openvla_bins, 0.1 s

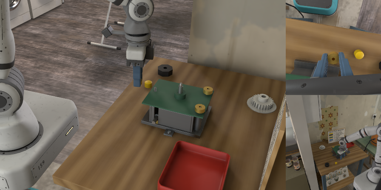R -15 -45 928, -1 83 56, 14 -55 82, 23. Base. Camera 1412, 0 -83 -56

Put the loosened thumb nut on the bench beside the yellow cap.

128 136 134 128 135 133 0 128 128 128
